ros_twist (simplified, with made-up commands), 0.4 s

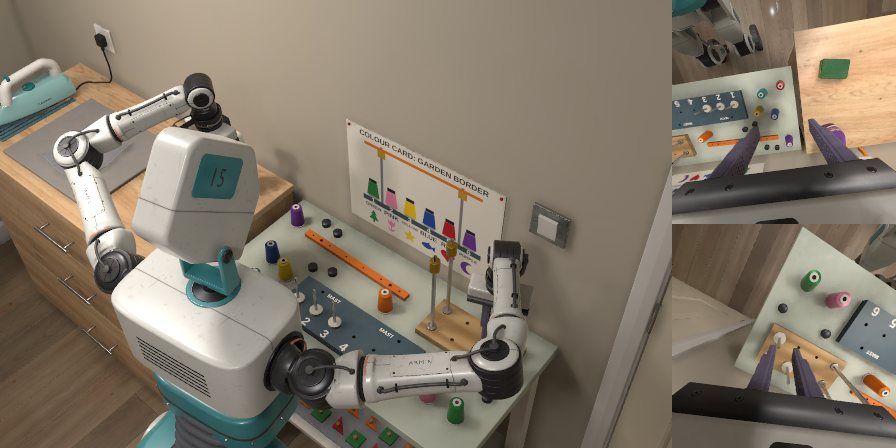R 482 -396 136, 0 1 -100, -23 97 1, 30. L 442 310 326, 9 -1 -100, 14 99 0, 90. Base. Camera -547 -761 1554, 57 43 -70, 56 -83 -6

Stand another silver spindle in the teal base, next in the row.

right_twist: {linear: {x: 0.004, y: -0.025, z: -0.017}, angular: {x: 0.00, y: 0.01, z: -0.03}}
right_gripper: {position: 0.030}
left_twist: {linear: {x: 0.000, y: 0.000, z: 0.000}, angular: {x: 0.00, y: 0.00, z: 0.00}}
left_gripper: {position: 0.090}
cmd_vel: {linear: {x: 0.000, y: 0.000}, angular: {z: 0.000}}
